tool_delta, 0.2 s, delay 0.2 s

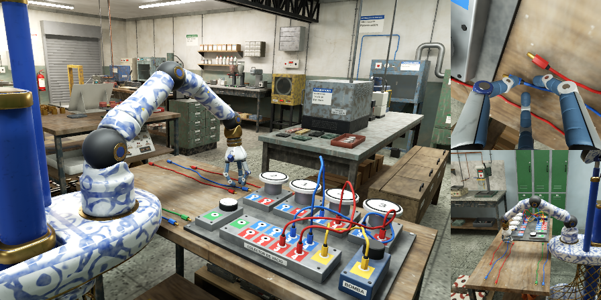R 67 468 1226, 14 98 -13, -71 20 68, 29, tips 0 -22 147, 19 12 146, -20 11 147. Base. Camera 1363, 1 26 96, 100 -3 0

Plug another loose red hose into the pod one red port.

R524498496493501504500t500500500i500500500m500500500 B500500500
